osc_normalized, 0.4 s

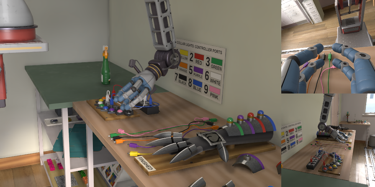R 486 -84 107, -81 -26 -52, -11 94 -31, 16, tips 18 -16 147, 18 16 147, -18 16 146, -18 -16 147. Base. Camera 81 -1144 451, 39 88 -26, 92 -40 1

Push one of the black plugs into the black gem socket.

[-0.092, -0.319, -0.272, 0.405, 0.102, -0.219, 0.74, 0.000, 0.000, 0.000, 0.000, 0.000, 0.000, 0.000, 0.000, 0.000, 0.000, 0.000, 0.000, 0.000, 0.000, 0.000]
